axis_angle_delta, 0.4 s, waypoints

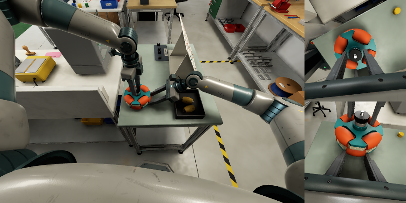R 518 73 25, -8 76 -64, 100 10 0, 55. L 512 154 105, 0 -1 -100, 99 -13 0, 50. Base. Head 8 56. Camera 126 11 589, 55 8 -83, 15 -99 0

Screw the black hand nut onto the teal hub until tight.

right gripper: 4.5
left position: 0.0 0.0 0.0; rotation: 0.01 0.00 -1.00 29.2; gripper: 2.6
base: 0.0 0.0 0.0
